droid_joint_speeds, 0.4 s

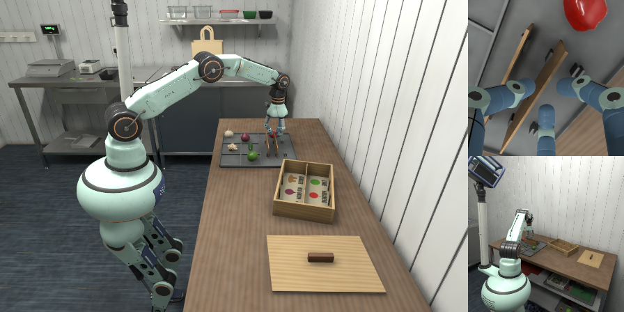R joints -27 53 54 -3 68 30, 588 298 75, 0 -1 -100, 100 -3 0, 25, tips 0 -21 147, 18 10 146, -17 11 147. Torso joints 302. Base. Camera 405 -1005 673, -1 87 -49, 100 1 -1

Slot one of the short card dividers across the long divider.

[0.01, 0.07, 0.03, 0.01, -0.09, 0.00, 0.82, 0.000, 0.000, 0.000, 0.000, 0.000, 0.000, 0.000, 0.000, 0.000, 0.000, 0.000, 0.000, 0.000]
